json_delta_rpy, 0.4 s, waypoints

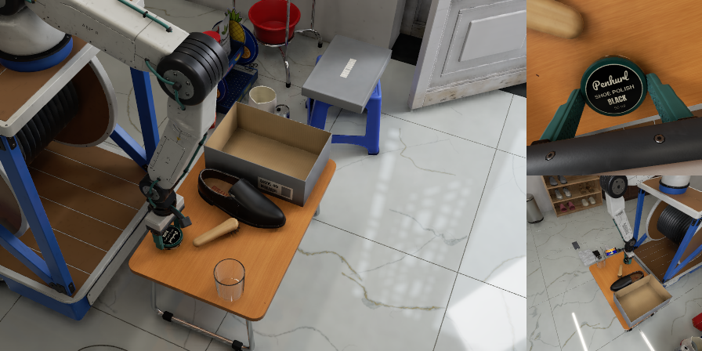R 528 -39 299, 0 0 -100, -9 -100 0, 74. Camera 1188 -877 1749, -27 60 -76, 91 42 1

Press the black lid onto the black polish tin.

{"arm": {"position": {"x": 0.1, "y": 0.0, "z": 8.9}, "rotation": {"roll": 0.1, "pitch": -0.1, "yaw": 0.1}, "grip": 0.58}}
